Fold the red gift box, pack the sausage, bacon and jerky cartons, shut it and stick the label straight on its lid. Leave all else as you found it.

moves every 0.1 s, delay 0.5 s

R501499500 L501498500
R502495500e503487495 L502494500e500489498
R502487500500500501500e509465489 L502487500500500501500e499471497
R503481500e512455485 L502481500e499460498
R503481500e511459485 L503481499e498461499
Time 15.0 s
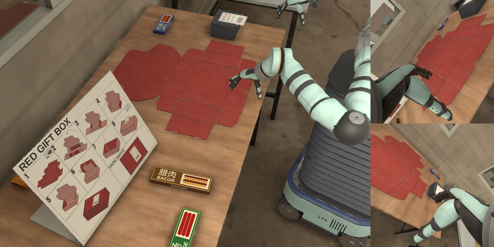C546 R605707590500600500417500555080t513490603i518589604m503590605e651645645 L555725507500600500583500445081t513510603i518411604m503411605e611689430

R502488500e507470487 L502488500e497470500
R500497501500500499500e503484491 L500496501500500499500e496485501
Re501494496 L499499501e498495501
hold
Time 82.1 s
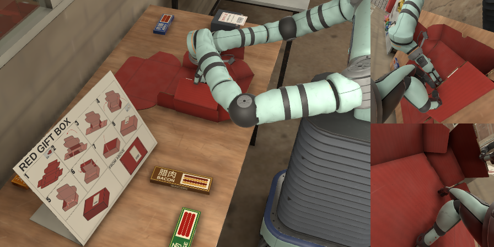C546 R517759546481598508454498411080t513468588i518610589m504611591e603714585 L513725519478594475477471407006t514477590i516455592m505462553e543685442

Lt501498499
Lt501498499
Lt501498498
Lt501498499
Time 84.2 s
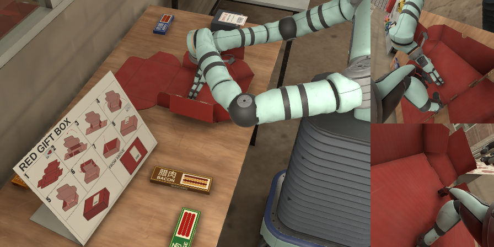C546 R517759546481598508454498411080t513468588i518610590m503611591e603714585 L513724518478594475477471407015t514480590i514441591m505463562e542684442

L460507501512506506500
Rt506511509 L464514501512505506500
L467521501512505507500
Ri501495503 L468525501512505507500
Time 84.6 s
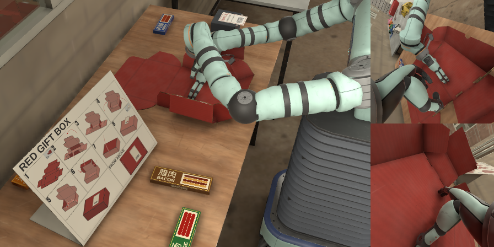C546 R517759546481598508454498411080t513469589i518610590m503611590e603714585 L508718519476595481476475406015t514480590i514441591m505463562e542682442

Rm502492505 L475523501510504505500
Rm502492505 L488513501505502503500
hold
Rt507512508
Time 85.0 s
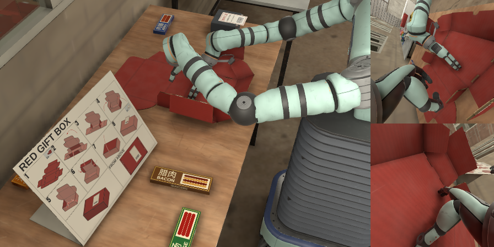C546 R517759546481598508454499411080t513469589i518610590m503611590e603714585 L492722520468595500469490406015t514480590i514441591m505463562e543687446

hold
L499507500
L499522500
Rt506512509 L500530500
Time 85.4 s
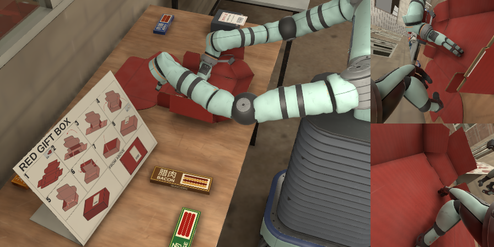C546 R517759546481598508454498411080t513468589i518610590m503611591e603714585 L482730521463592515463501407015t514480590i514441591m505463562e545692451

L500527500
L499522500
L499516501
L500510501
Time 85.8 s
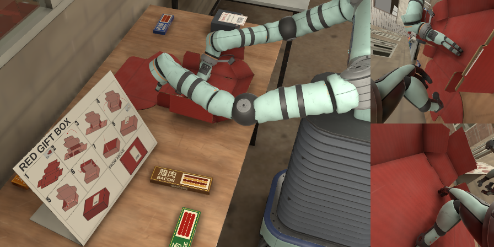C546 R517759546481598508454498411080t513468588i518610589m503611590e603714585 L481731521462591515463500407015t514480590i514441591m505463562e545693451

Ri502496503
L499503500m500500502
Rt507512509 L499500500
hold
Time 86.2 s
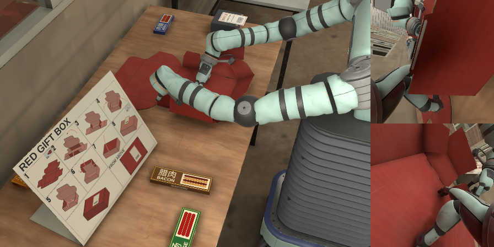C546 R517759546481598508454498411080t513468588i518610589m503611591e603714585 L481743521462591516463501407015t514480590i514441591m505463562e547697454

hold
hold
Lt500498500i500502500
Lt501496500i501505500
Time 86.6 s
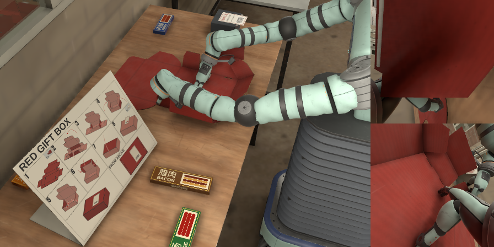C546 R517759546481598508454498411080t513468588i518610589m504611591e603714585 L482746521462591515463500407015t514480590i514441591m505463562e547698455

Lt501496500
Lt501497500i501505500
Rm502492506 Lt500498500i500505500
Lt500498500
Lt500498500i500505500
Ri501496503 Lt500497500i500505500
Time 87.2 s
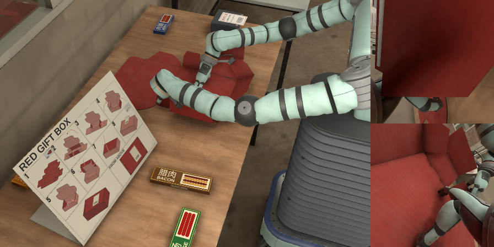C546 R517759546481598508454498411080t513468588i518610589m504611591e603714585 L481746521462591515463500407012t514478590i514443591m505464563e547698455

Lt500497500i501505500
Lt500497500i501505500
Rm501491505 Lt500497500i501505500
Lt500496500i500503500
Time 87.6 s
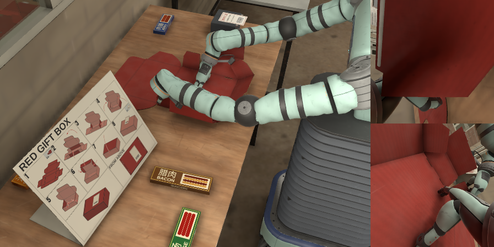C546 R517759546481598508454498411080t513468588i518610590m504611591e603714585 L481746521462591515463500407006t515475590i515449591m505464563e547698455

Lt500497498i500502498m500500499
Ri501497503m502492504 Lt501491495i501507494m500500497
Lt502486491i503513490
Lt502486491i503513490m500500497
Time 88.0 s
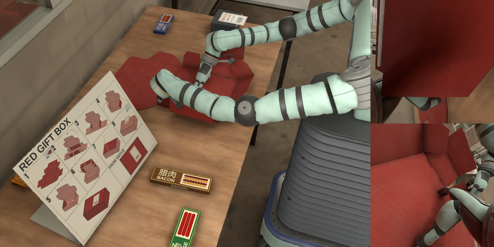C546 R517759546481598508454498411080t513468588i518610590m504611591e603714585 L481746521462591515463500407000t515472590i516455592m505464563e547698455

Lt502484491i502515489m500500497
hold
Lm500500497
Ri501496502
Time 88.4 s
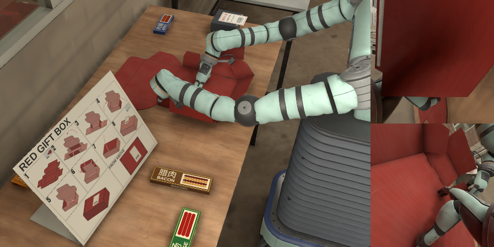C546 R517759546481598508454498411080t513468588i518610590m503611591e603714585 L481746521462591515463501407000t515469590i517457591m505463561e547698455

hold
Lm500500497
Rt507513509
L502498500
L505495500499500499500
L510492501499500497500m500500498
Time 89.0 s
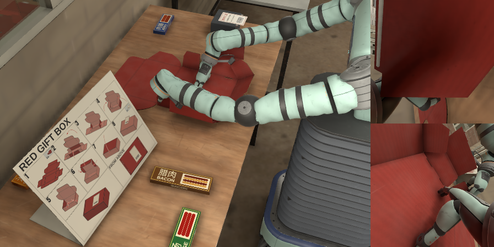C546 R517759546481598508454498411080t513468588i518610590m503611591e603714585 L482746521462591515463501407000t515469590i516457591m505463557e547698455

Ri500496503 L515490501499499496500
Rt506513509m501492505 L519491499499496495500
L521492499501493494500t503482488i503512490
L522495499502490493500
L522498500502488493500t506481487i502510492m500501499
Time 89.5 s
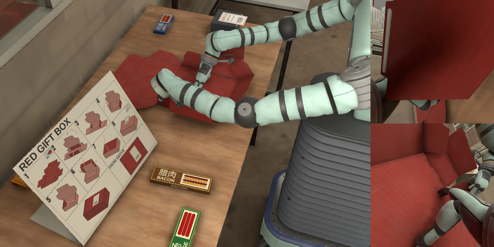C546 R517759546481598508454498411080t513468588i518610589m504611591e603714585 L482745521463592515463500407000t515470590i516458591m505462555e547698454

L521501500503488493500
L521504500503487493500t510479486i502507495
Rt506513509 L520507501503487494500i501506496e507507483
L519510501504487496500t513478485i501504497
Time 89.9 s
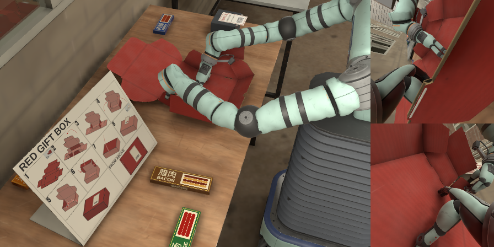C546 R517759546481598508454498411080t513468588i518610590m504611591e603714585 L490741521467594512469501405000t511472592i517461590m505461554e548700446

Rt506513509 L518514501504488497500i501503498
L516516501504489497500t515477484i500502499
L511518502504493497500t513478487i501505495
L506517502503496497500m500502500
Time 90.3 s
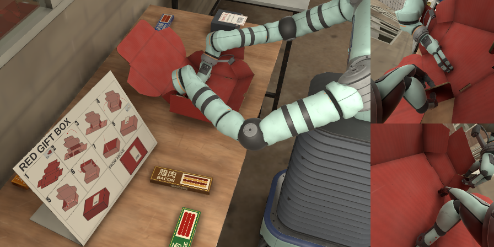C546 R517759546481598508454498411080t513469588i518610590m503611591e603714585 L499741520473596509488506401000t506474592i517464588m506460553e550704437

Ri502496503 L502517502i502506494
R500514501m503491505 L500517501t513479488
R500515501t508512509 L498515501
hold
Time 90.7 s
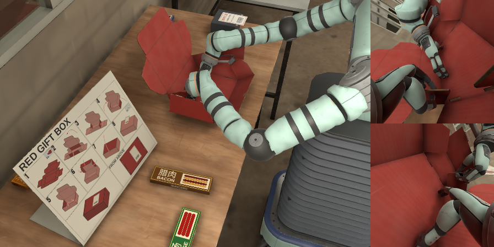C546 R517759546481598508454498411080t512469588i517610589m503611591e603714585 L506744519473596508506510401000t504474592i518465588m506459554e554707430

R500516501500500499500i503496503m504491505
Rt509512509
Rt510511509
Rm505491505 L497511501
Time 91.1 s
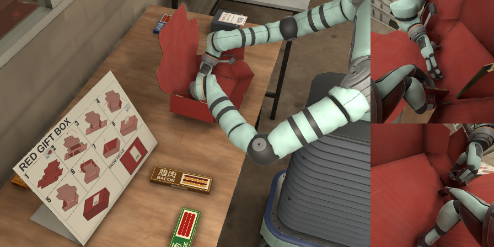C546 R517759546481598508453498411080t511469589i517610589m502611591e603714585 L509748519474596508511511401000t504473591i517464588m506458554e556710429

Rt511512509 L500514500
Ri503496504 L501515499
L500515499
Rt511512508i503496503m504491505 L499512500
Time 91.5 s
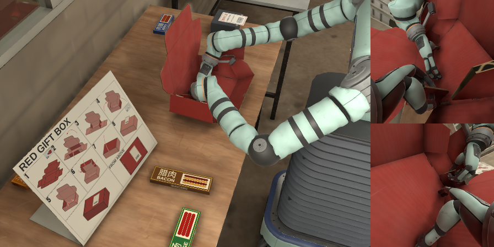C546 R517759546480598509453498412080t511469589i517610589m502611591e603714585 L509748519474596508511511401000t504473591i517464588m506458554e556710430

hold
hold
R503502501
R504487500 L498513501
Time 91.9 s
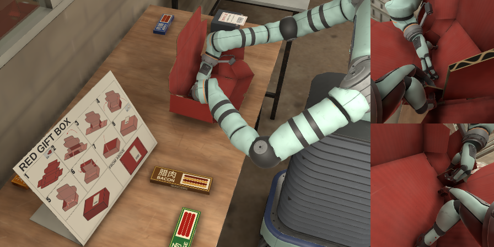C546 R517759546480598509453498412080t512469589i518610590m503611591e603714585 L510751518474596509511512401000t505473591i517463588m506459554e557712429

R504475499
R504467498499501501500t501501501i498501499m499503498 L499511499
R506468498498506502500t493492495i497503498m497507496 L500511499
R508473498497510504500t491490493m497507496
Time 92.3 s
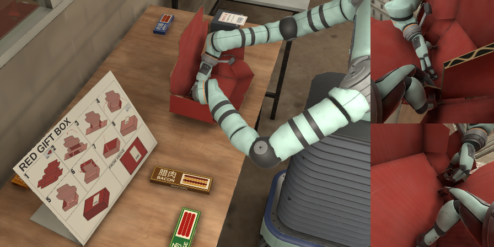C546 R517759546481598509453499412080t513469589i518610590m504610591e603714585 L511751518474596508510512401000t505473590i517463588m506458554e557712429

R510478501496513507500i499502498
R513483503495515508500m499502499
R514485505495516507500t499498498
R514486506496516507500
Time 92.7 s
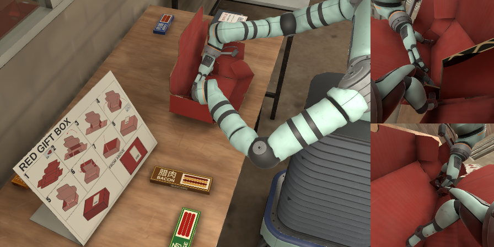C546 R519747546480598509452498412080t521478596i519607592m506604594e603712589 L510751518475596508510511401000t506473590i517463587m506458554e557712428

R514486505496516508500
R514486505496516508500
R514486505496516507500
R514486505496515507500e518520489
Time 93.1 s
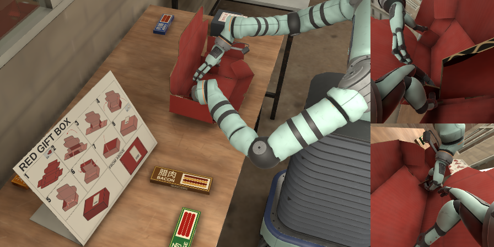C546 R524738546472596508435487425080t513470590i518610590m504610591e610715595 L510751518475596508510511401000t506473590i517463587m506458554e557712428

R514487504496515508500e518521486
R514488504496516508500e518519484
R517494504496516507500
R519501504496516507500
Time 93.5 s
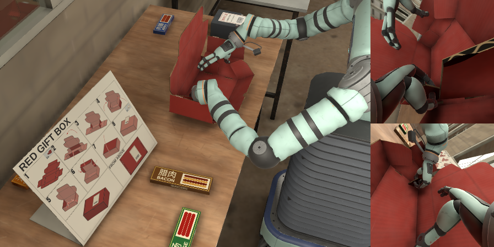C546 R530731549463592510421474444080t513469589i518610589m504610591e620722597 L510751518475596508510511401000t506473590i517463587m506458554e557712428

R520504504496516508500
R520504504497516508500
R520504503497516507500
R520504503496516507500
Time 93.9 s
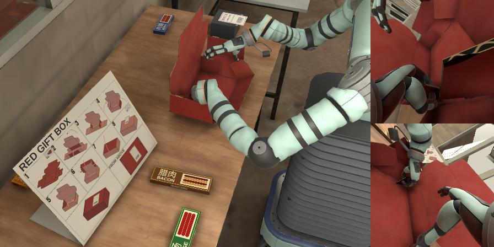C546 R537725551455588513414461466080t513469589i518610589m504610591e627730591 L510751518475596508510511401000t506473590i517463587m506458554e557712429

R520504503496516507500
R520504503497516507500e526508480
R520504503497516507500e521505490
R518506503496515507500e519503493
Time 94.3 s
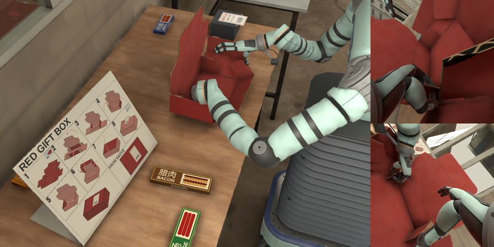C546 R546726553448583520414449490080t513469589i518610589m504610591e640739582 L510752518475596508510511401000t506473590i517463587m506458554e557712429

R511518503498509504500e519501498
R504530502500503501500e517499505
R500530503e512499508
R497522503e506499506
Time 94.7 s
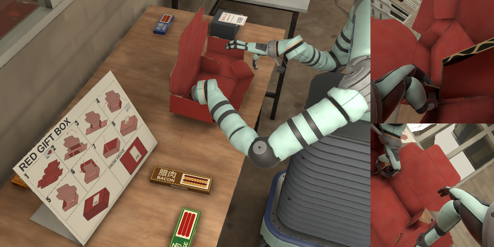C546 R555727555445579528421440514080t513469589i518610589m504610591e652744572 L510752518475596508510511401000t506473590i517463587m506458554e557712429

R494510503e499499504
R491500504499500499500
R488495505498501495500
R485493506496501491500
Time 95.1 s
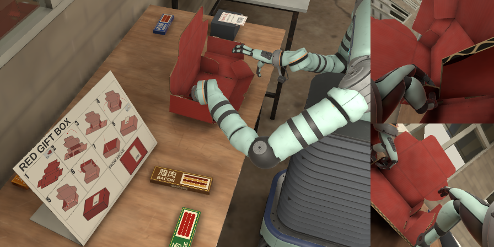C546 R560736556444576532427436524080t513469589i518610589m504610591e661744572 L510752518475596508510511401000t506473590i517463587m506458554e557712429

R485495506495501489500e474500495
R486497506496501488500e472497501
R486498506496501488500t500500501e472496501
R487498506495501489500e473495501 L500511500
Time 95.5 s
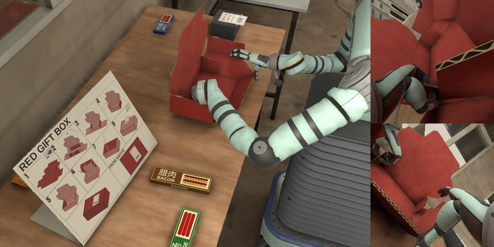C546 R557740557445577532426437525080t513469588i518610589m504610591e661744573 L510752518475596508510511401000t506473590i517463587m506458554e557712429

R490499504496501490500e476495502
R491500503496501491500e479494503
R491501503496501491500t500501500e479494503
R491501504496501490500e479493503
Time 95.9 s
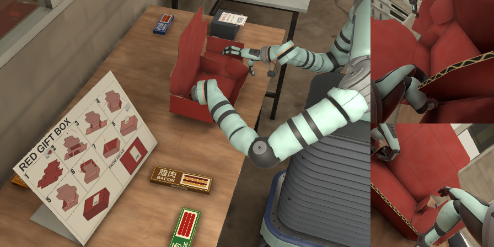C546 R552738560459587527417452530080t512469589i518610589m504610591e650744571 L510752518475596508510511401000t506473590i517463588m506458554e557712429

R490503504496501490500t501500500e479492503
R489506505496502490500e480492504
R489507505497501492500e484493505
R490507504498501495500t503500501e490494507
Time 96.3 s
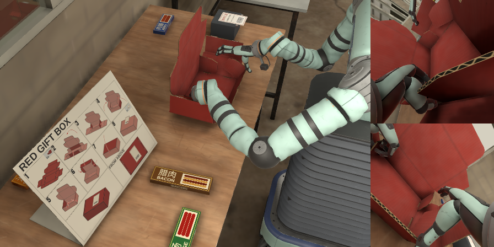C546 R549738561473594521412467534080t512469589i518610589m504610591e640741572 L510752518475596508510511401000t506473590i517463588m506458554e557712429

R492507504e494495511
R493507504e498496513 L500510501
Rt503501501 L500506501
L499502502
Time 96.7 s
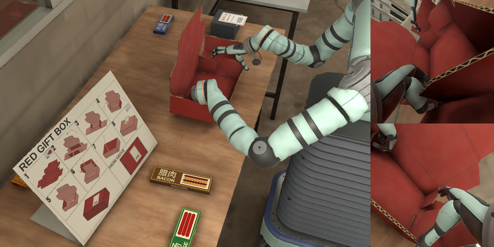C546 R545740563488598515409483538080t511468589i518610589m504610591e631738574 L510752518475596508510511401000t506473590i517463588m506458554e557712429

Rt503501501 L498498502
R498507501t505501501 L498495502
L498495503
Rt506501501
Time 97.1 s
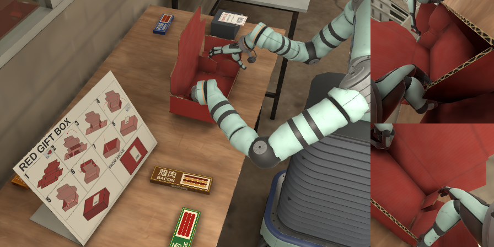C546 R543740564493599513408488538080t511468589i518610589m504610591e627736576 L510752518475596508510511401000t506473590i517463588m506458554e557712429

hold
hold
R497507502501501503500t506501501
R494507504
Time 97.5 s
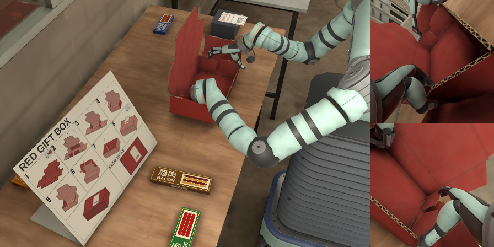C546 R543741564494599513408489538080t511469589i518610589m504610591e626736576 L509751518475597508510511401000t507473591i517463588m506458555e556711429

R495508503500501500500e499498508
R498510501499501498500e499497507
Re502499507
Rt506501501
hold
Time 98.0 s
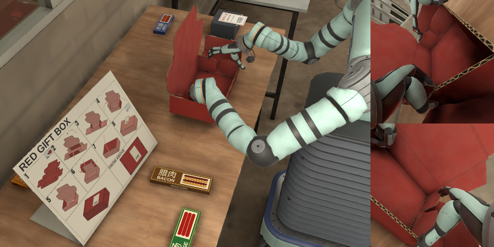C546 R542741564494599513408489538080t512469589i518610589m504610591e626735576 L509750519476597508510511401000t508473591i517463588m506458555e556711429

hold
L500499501501500500500t504489495i501504497m500501500
L499500501500500500500t499500500i500501500m500500499
L497500499t500501500i500499500
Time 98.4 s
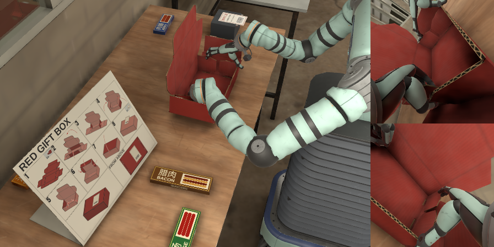C546 R541741564498599510408494539080t512469588i518610589m503611590e624734577 L509750519476597508510511401000t508473591i517463588m505458555e556711429

L494501497t501502500i500498500
L492500494t501503500i500497501m500501500
L491498492t500503500i499496502
Rm500496502 L491493492t503507499i498487502m500503504
R500508501501501502500t506501502m500495503 L492487492t504510498i497482501m500504506
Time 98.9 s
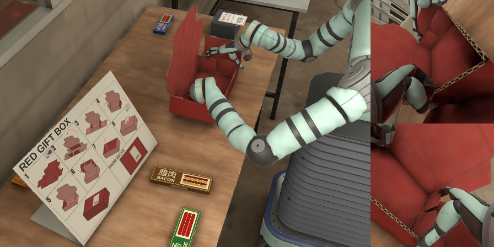C546 R541741564498599510408494539080t513469588i518610589m503611590e624734577 L509750519476597508510511401001t507474591i517463589m505458555e556711429

Rm500494503 L496475495t505509499i498485501m500502504
R500508500m500494504 L500467499t503502500m500502504
L501477500t502497501
Rm500494504 L500491501t502495500
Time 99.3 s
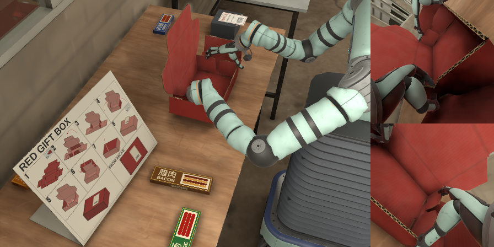C546 R541741564498599511408494539080t513469588i518610589m503614589e624734577 L506749516476597508510511401006t508478591i517459590m506459555e556710428

Rt506501501 L500499501500500500500t501495500
Rm501494504
hold
hold
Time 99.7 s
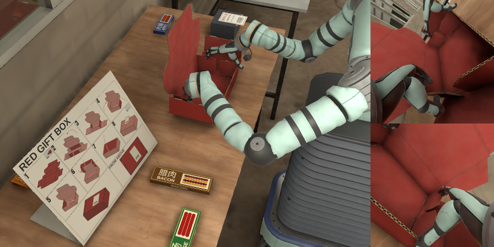C546 R541741565498599510408494539080t513469589i518610589m503612590e624734577 L505739514475597508510511401020t513485590i514442591m506462561e553705426

Rm501494503
Rt505501500 L499491500
L499471498
L499455494500502500500
